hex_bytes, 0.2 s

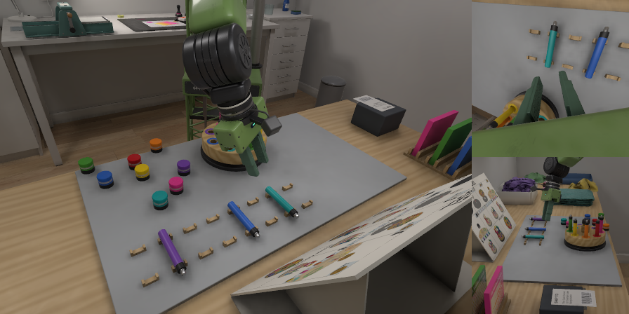R 70 353 471, 37 93 4, -51 24 -83, 31. Base. Camera 442, 3 57 82, 100 -6 0

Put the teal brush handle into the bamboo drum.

89283987276D6C091DB33800800800
